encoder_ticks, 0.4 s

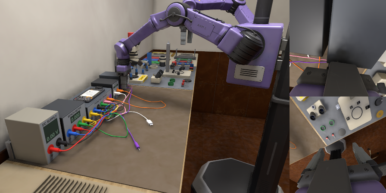R joints 139 39 61 106 94 104 -157, 447 -142 260, 0 0 -100, 0 -100 0, 94. L joints 119 -1 -1 62 20 -67 35, 635 249 50, 1 0 -100, 30 -95 0, 9. Torso joints 637. Base. Camera -35 1086 412, 50 -78 -37, -84 -54 0
3632,2487,2741,3249,3120,3232,264,94,3406,2042,2034,2757,2271,1291,2446,9,637,0,0,2048

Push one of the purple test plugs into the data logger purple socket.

3632,2487,2741,3248,3120,3232,264,94,3407,2042,2034,2760,2271,1292,2445,22,637,0,0,2048
